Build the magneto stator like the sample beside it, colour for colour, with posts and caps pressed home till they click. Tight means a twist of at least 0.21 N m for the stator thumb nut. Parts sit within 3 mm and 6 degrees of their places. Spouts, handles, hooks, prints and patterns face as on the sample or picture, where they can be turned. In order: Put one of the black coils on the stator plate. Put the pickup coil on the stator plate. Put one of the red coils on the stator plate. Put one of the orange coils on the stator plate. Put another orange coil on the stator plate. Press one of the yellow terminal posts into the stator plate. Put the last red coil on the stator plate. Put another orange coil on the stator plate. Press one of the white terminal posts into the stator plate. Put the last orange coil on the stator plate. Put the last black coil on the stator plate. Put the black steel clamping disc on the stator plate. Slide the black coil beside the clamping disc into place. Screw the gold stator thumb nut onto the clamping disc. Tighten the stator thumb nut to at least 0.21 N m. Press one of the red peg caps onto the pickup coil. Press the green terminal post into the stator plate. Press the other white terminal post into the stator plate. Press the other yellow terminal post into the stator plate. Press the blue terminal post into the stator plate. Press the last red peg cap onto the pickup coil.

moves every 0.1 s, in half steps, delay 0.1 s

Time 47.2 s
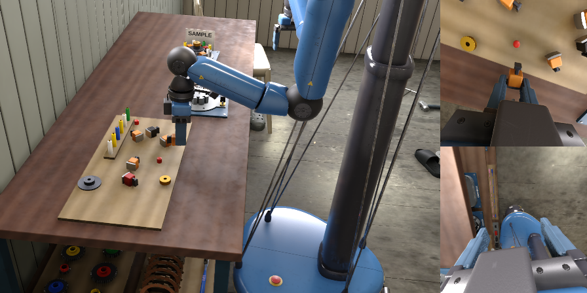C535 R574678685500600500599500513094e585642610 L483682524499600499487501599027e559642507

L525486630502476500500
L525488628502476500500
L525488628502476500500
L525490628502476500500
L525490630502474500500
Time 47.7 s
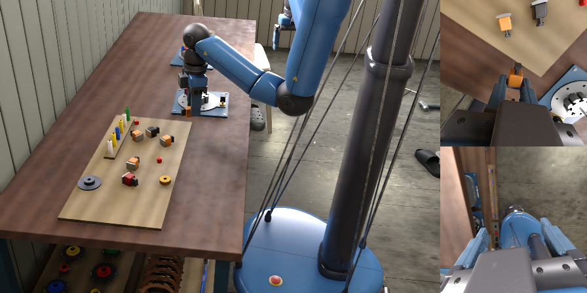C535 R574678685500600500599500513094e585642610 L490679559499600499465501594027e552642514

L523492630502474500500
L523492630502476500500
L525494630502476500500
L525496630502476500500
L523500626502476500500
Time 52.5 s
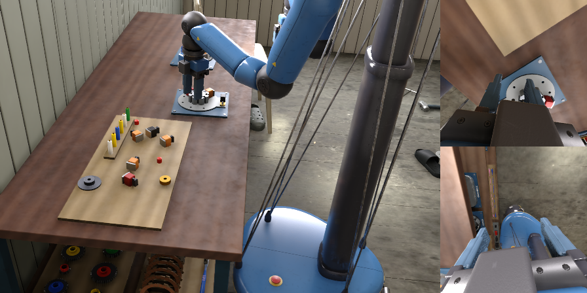C535 R574678685500600500599500513094e585642610 L483681574500600500434500575042e543639523

L452520383
L450524383498502500500
L451526385
L458524399500502500500
L464522414
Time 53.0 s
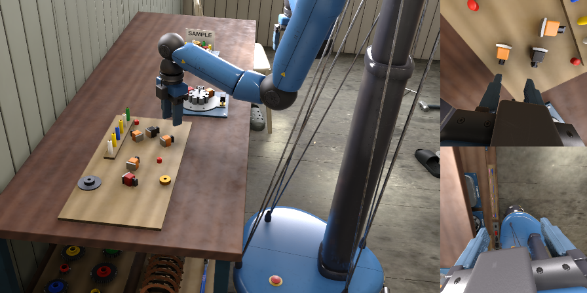C535 R574678685500600500599500513094e585642610 L470687544501600500435500576042e544640514

L474516441498502502500
L483508466
L494504485498500500500
hold
L500500500
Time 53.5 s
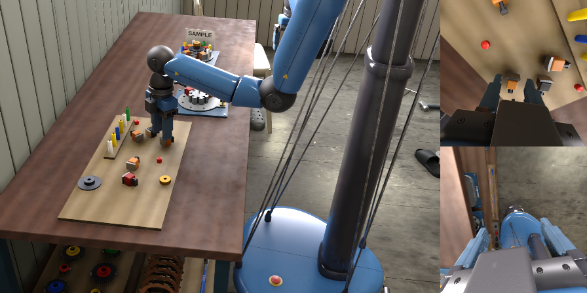C535 R574678685500600500599500513094e585642610 L466690535500600500436500577042e543640512

hold
hold
L500508500
L500516500500502500500
L500524500
L502530500
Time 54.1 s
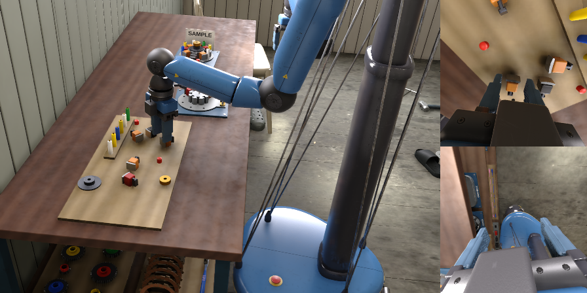C535 R574678685500600500599500513094e585642610 L466693535500600500437501577042e543640512

L500524500
L500516500
hold
hold
L500498500500500500460
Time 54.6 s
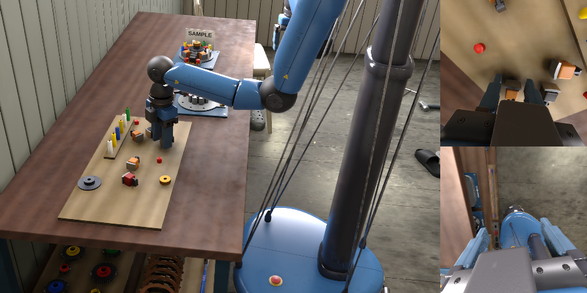C535 R574678685500600500599500513094e585642610 L466697535500600500436500577042e543640512

L500500500500500500460
L500500500500500500460
hold
L500498500500500500470
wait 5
L502486500
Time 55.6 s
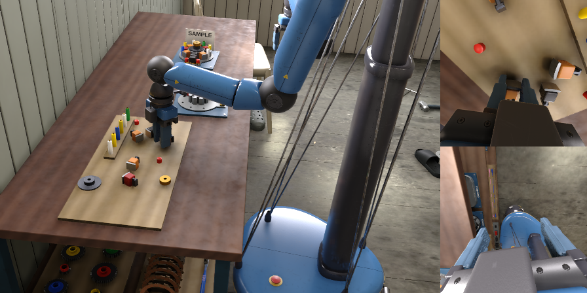C535 R574678685500600500599500513094e585642610 L466697535500600499436500577027e543640512

L502470502
L501452508500502500500
L501438524500506500500
L506446560500518500500
L511462595500528500500
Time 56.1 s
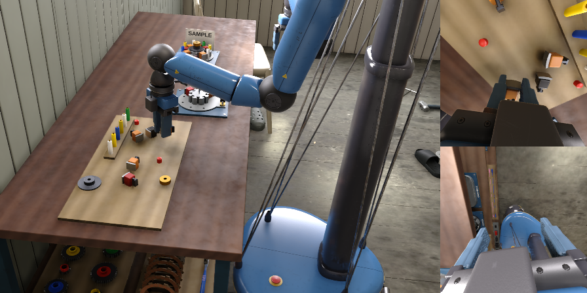C535 R574678685500600500599500513094e585642610 L467686539500600500439500580027e541640514

L511470618500534500500
L515474627500536498500
L515478631502538498500
L515482631502538500500
L513488631502538500500
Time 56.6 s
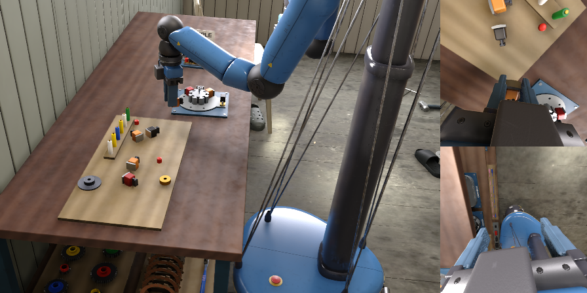C535 R574678685500600500599500513094e585642610 L471678572500600499469501595027e534635529

L513494629502538500500
L513498617502534500500
L511504597502528500500
L507504570502520500500
L503504540502512500500
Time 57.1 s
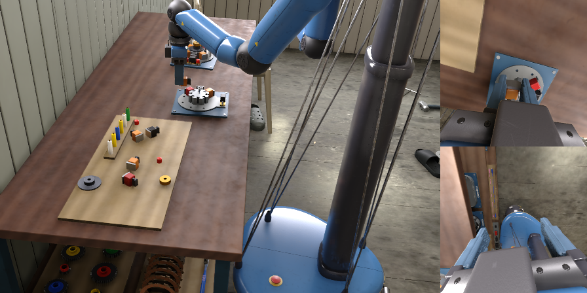C535 R574678685500600500599500513094e585642610 L474678603500600499500501600027e528626545

L500502516
L501500504
L500498500
hold
L500500500
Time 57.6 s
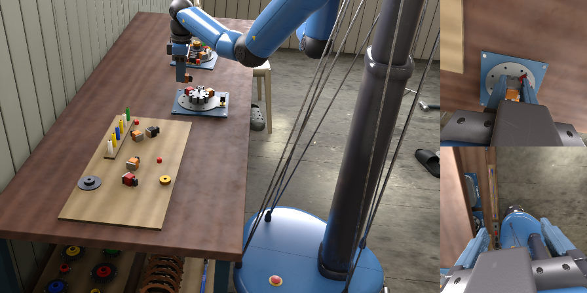C535 R574678685500600500599500513094e585642610 L475678607500600500503500600027e527625547

L500510500
L500524500
L500538500
L500544502500502502500
L500536502
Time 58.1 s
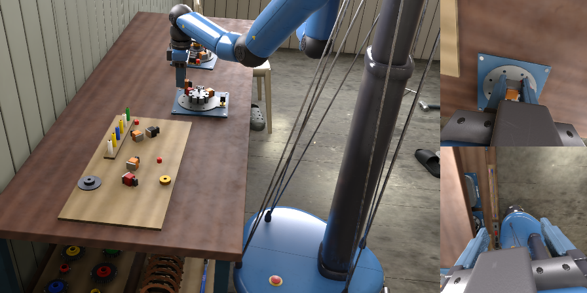C535 R574678685500600500599500513094e585642610 L475686607500600500504500600027e527625547

L500526500500500500500
L500516500
L502512500
L500506500
hold
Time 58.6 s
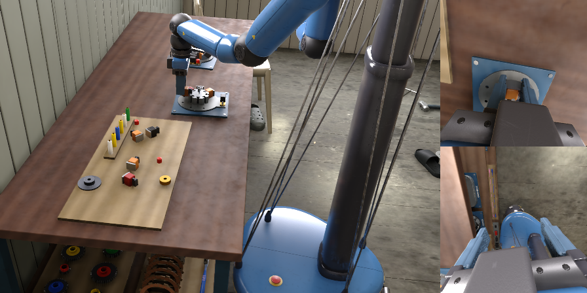C535 R574678685500600500599500513094e585642610 L475691607500600500504500600027e527625547

hold
L500508500
L500518500
L500518500
L500514500500500500510
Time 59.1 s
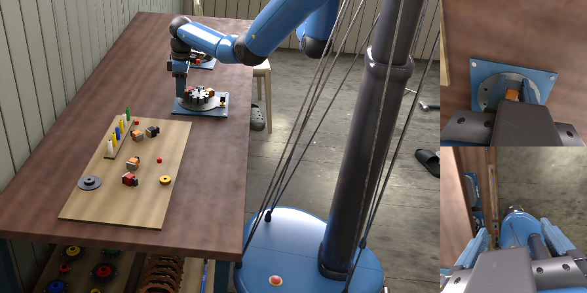C535 R574678685500600500599500513094e585642610 L475694607500600500504500600027e527624548

L500508500500500500507
hold
hold
hold
hold
hold
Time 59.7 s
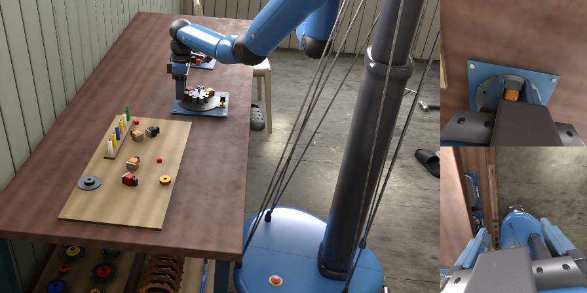C535 R574678685500600500599500513094e585642610 L474695607500600500504500600034e527624548

hold
L502486500
L500472500
L500452500
L497440494500500500492
L489442477
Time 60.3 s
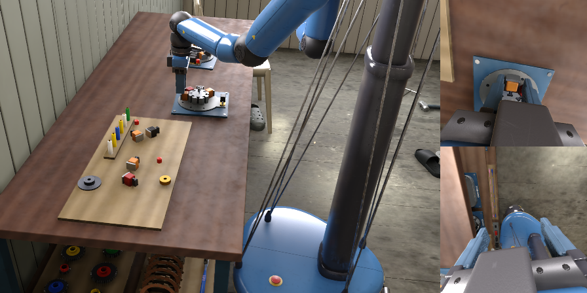C535 R574678685500600500599500513094e585642610 L474686607500600500504500600034e527625547

L476454453
L458472423
L447488400
L441496391500498500500
L441498389
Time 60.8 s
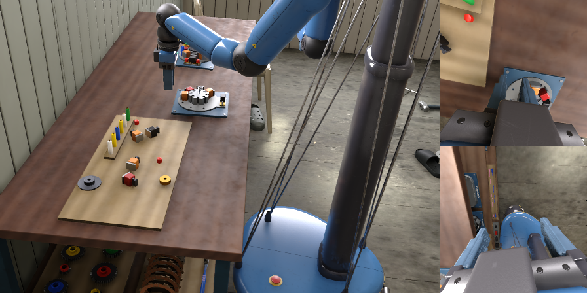C535 R574678685500600500599500513094e585642610 L464679588500600500504500600026e526628539

L439500389
L441504389498498500500
L441506391
L439508389
L439510389
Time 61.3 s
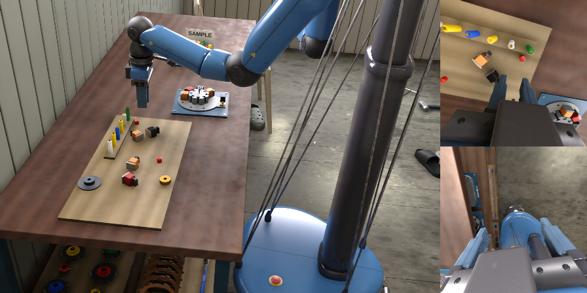C535 R574678685500600500599500513094e585642610 L448680558500600500502500600026e521630526

L442512393
L449514404498498500500
L457512421
L471508445
L482504468
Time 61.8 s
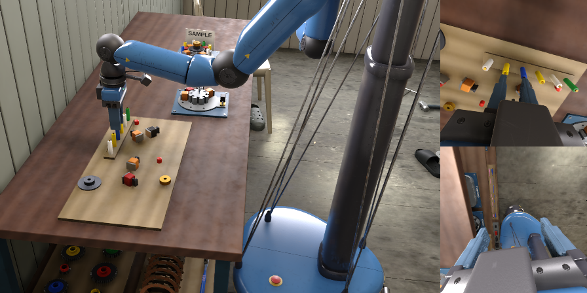C535 R574678685500600500599500513094e585642610 L433683531500600500501500600026e512626516

L494502487
L499500496
hold
hold
L500514500
L502528500
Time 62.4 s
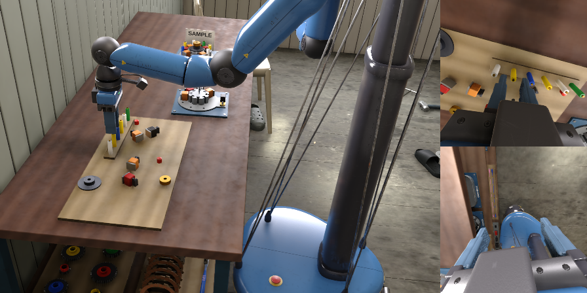C535 R574678685500600500599500513094e585642610 L432684529500600500501500600026e511626516

L502530500
L500524500
L500512500
L502504500
hold
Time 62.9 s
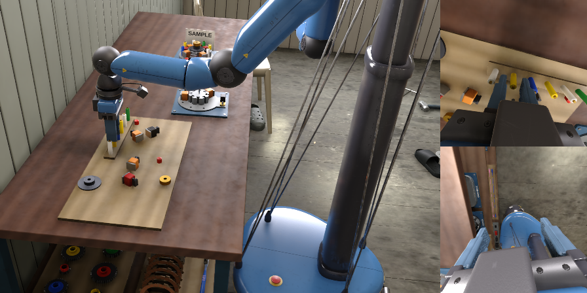C535 R574678685500600500599500513094e585642610 L432690529500600499501501600026e511626516

L500500500500500500474
hold
hold
hold
hold
hold
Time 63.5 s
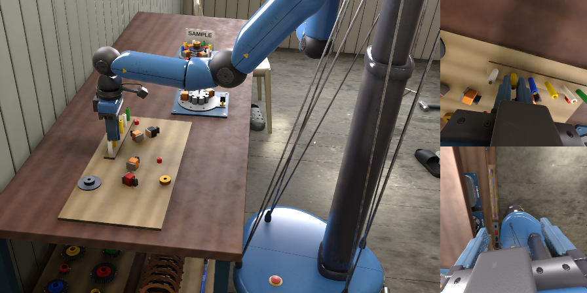C535 R574678685500600500599500513094e585642610 L432690529500600499501501600011e511626516

hold
hold
L500486500
L500468500
L500450500
L503436504
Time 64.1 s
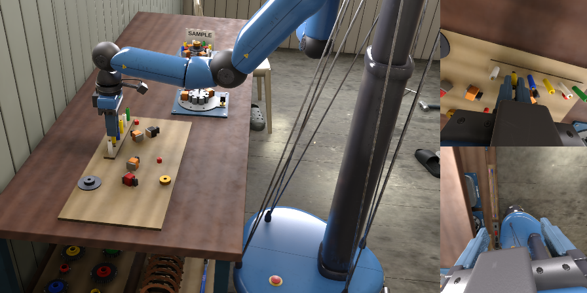C535 R574678685500600500599500513094e585642610 L432684529500600499501501600011e511626516

L513436519
L523446539
L542466571
L555480598
L563488609
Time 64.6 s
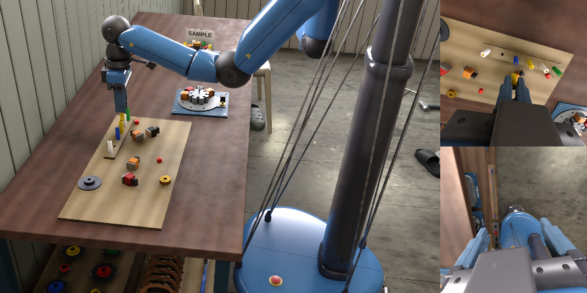C535 R574678685500600500599500513094e585642610 L441672544500600499501501600011e516628521

L565490612
L565494612
L565496612502500500500
L563496613
L565498612
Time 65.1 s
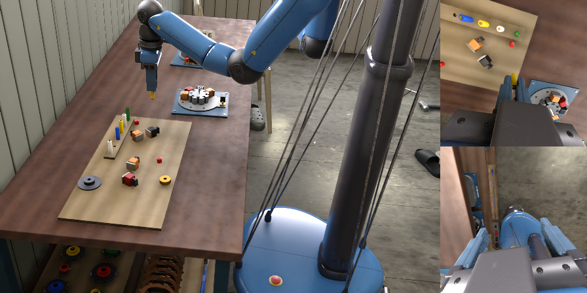C535 R574678685500600500599500513094e585642610 L459670575499600499501501600011e524630532

L565500612
L565502612
L563504613
L563506611
L557508599
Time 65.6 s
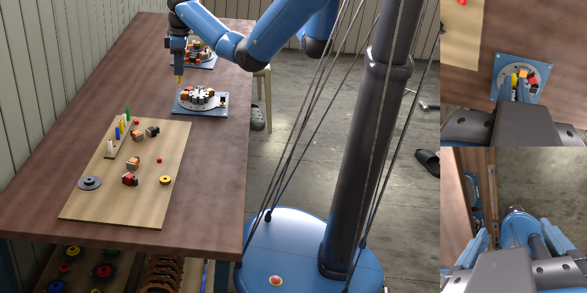C535 R574678685500600500599500513094e585642610 L477671606499600499501501600011e528626546

L547508583
L532504556
L519502534
L508502515
hold
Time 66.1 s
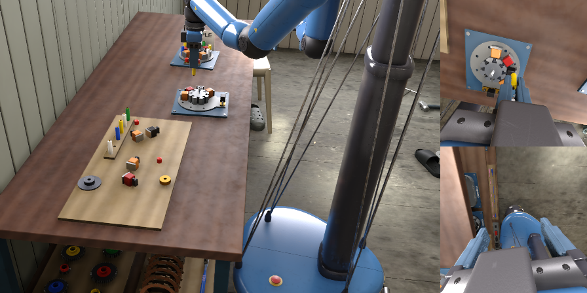C535 R574678685500600500599500513094e585642610 L485672620500600499501501600011e530622554

hold
hold
hold
L502514500
L502532500
L500554498
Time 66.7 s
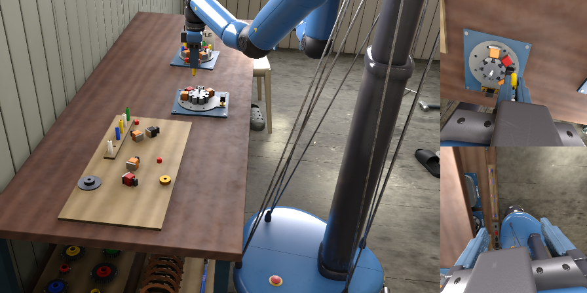C535 R574678685500600500599500513094e585642610 L485675620500600500501500600011e530622554

L500566500
L500558500
L500540500
L500524500
L500516500
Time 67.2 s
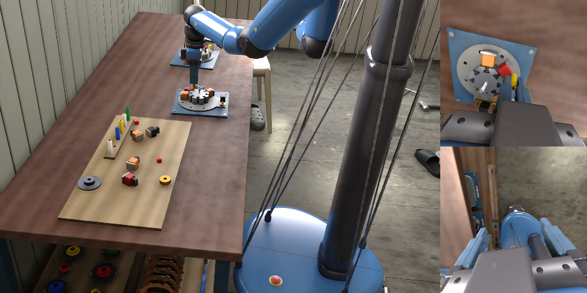C535 R574678685500600500599500513094e585642610 L485689620500600500501500600011e530622554

hold
hold
L500506500
L500510500
L500516500
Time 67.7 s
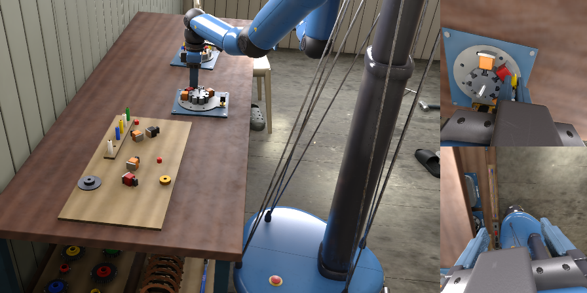C535 R574678685500600500599500513094e585642610 L485690620500600500501500600011e530621555

L500520500
hold
hold
hold
L500512500
L500506500
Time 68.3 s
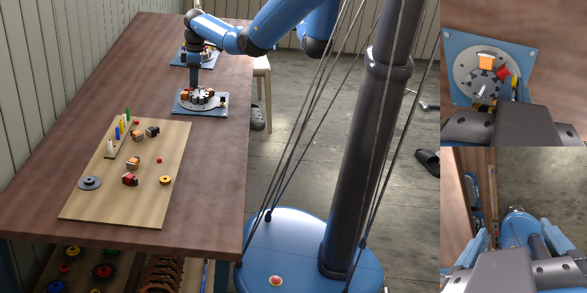C535 R574678685500600500599500513094e585642609 L485690620500600500501500600011e530621555

L500500500
L500494500
hold
hold
hold
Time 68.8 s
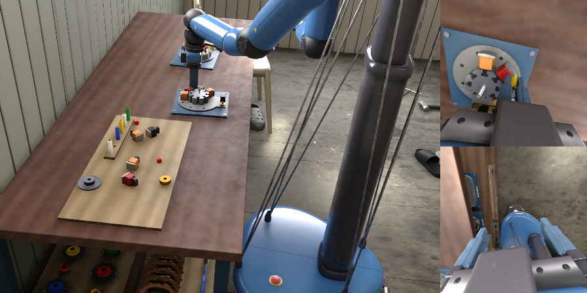C535 R574678685500600500599500513094e585642610 L485690620500600500501500600011e530622554

L500496500500500500510
L500498500
hold
hold
L502488500
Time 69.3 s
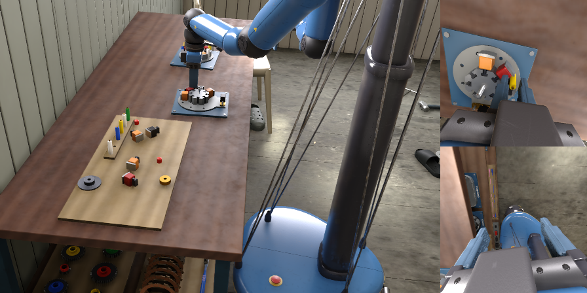C535 R574678685500600500599500513094e585642610 L485690620500600500501500600021e530622554

L502472498500500500521
L496456486500502500500
L492448467500504500500
L481466430500508500500
L470488395500512500500
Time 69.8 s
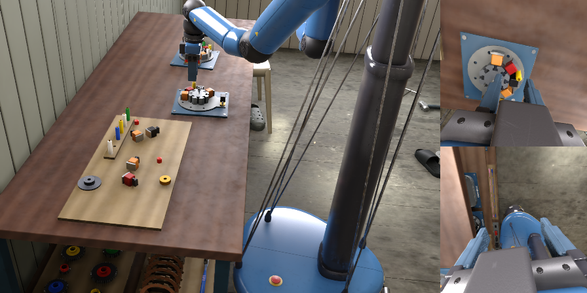C535 R574678685500600500599500513094e585642610 L483680612499600500505500600042e531626548

L465500375498514498500
L463502370498516498500
L463504370498516500500
L465506369498516500500
L465508369498516500500
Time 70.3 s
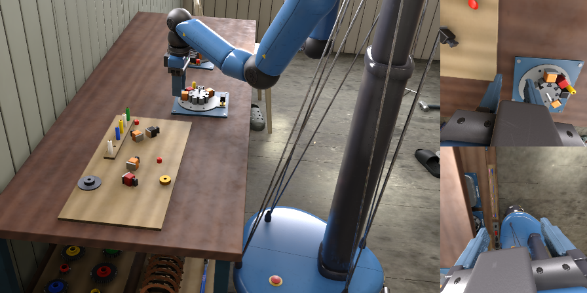C535 R574678685500600500599500513094e585642610 L473680577500600500519500598042e535635529

L463510370500516500500
L463510370500516500500
L463512370498516500500
L463512370498516500500
L463514370498516500500
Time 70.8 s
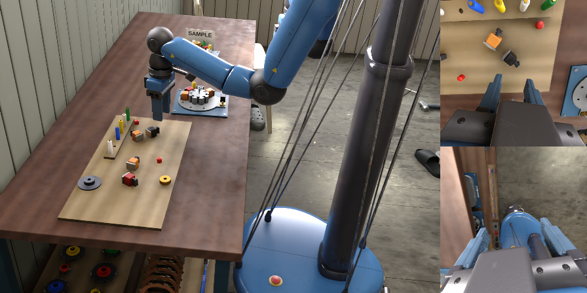C535 R574678685500600500599500513094e585642610 L462683542500600501534499594042e537638516

L463514370498516500500
L463516370498514500500
L463518370498514500500
L463518372498516500500
L465516386498514500500
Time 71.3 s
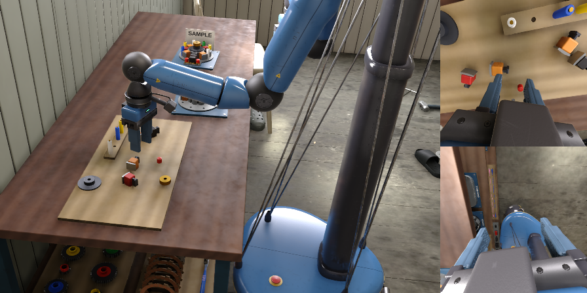C535 R574678685500600500599500513094e585642610 L453687507500600500547500588042e532637507

L471514403498512500500
L479512430498508502500
L486506457500506502500
L495502480
L497500494498500500500
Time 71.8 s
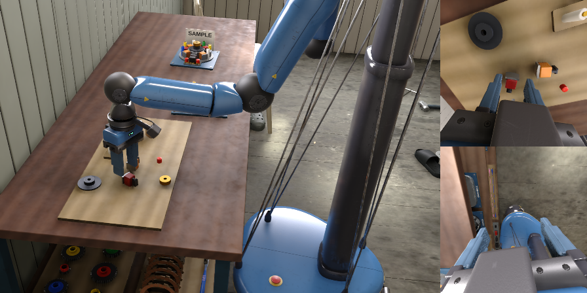C535 R574678685500600500599500513094e585642610 L448689490500600501553500584042e527635501

hold
hold
L500508500500502500500
L500516502
L500524502500502500500
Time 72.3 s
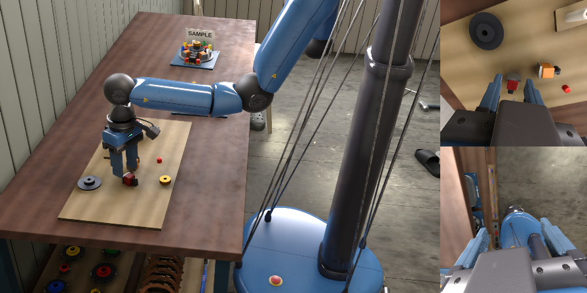C535 R574678685500600500599500513094e585642610 L447691490500600500554500584042e527635502

L500530502500502500500
L500526500
L500516500
hold
hold
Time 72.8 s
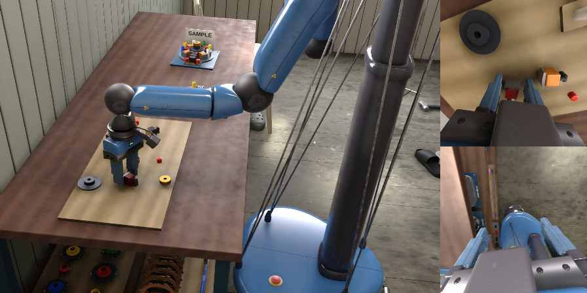C535 R574678685500600500599500513094e585642610 L447697491500600500555500584042e527635502

L500500500500500500460
L500500500500500500460
L500500500500500500460
L500498500500500500468
hold
hold
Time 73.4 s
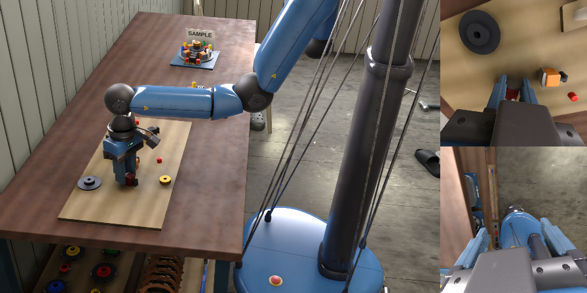C535 R574678685500600500599500513094e585642610 L447697491500600500555500584027e527635502

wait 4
L500488500
L500472500
L503454506500498500500
L508442517500492500500
L520450548500472500500
